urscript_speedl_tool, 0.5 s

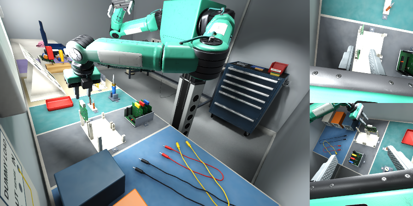R -197 -28 890, -6 64 -76, -94 23 27, 110. L -263 289 513, -25 93 28, 74 -1 67, 34. Camera 505, 6 49 87, 99 -13 0

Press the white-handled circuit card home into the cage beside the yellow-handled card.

speedl(in_tool([0.000, 0.000, 0.000, 0.00, 0.00, 0.00]), a=5) # right
rq_move(0) # right
speedl(in_tool([0.001, -0.004, 0.031, 0.00, 0.00, 0.00]), a=5) # left
rq_move(176) # left
